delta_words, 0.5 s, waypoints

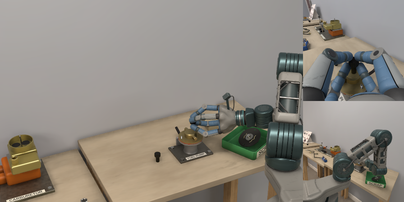R 127 1002 1653, -97 15 19, 24 70 67, 17, tips 0 -15 158, 16 0 157, 0 21 158, -20 0 158. Base. Camera 1142, -2 48 88, 100 4 0

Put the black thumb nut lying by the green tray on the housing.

R left 8 down 6 near 2 tipaway 0 close 15t499507497i494502497m497487494r515502493 B500500500
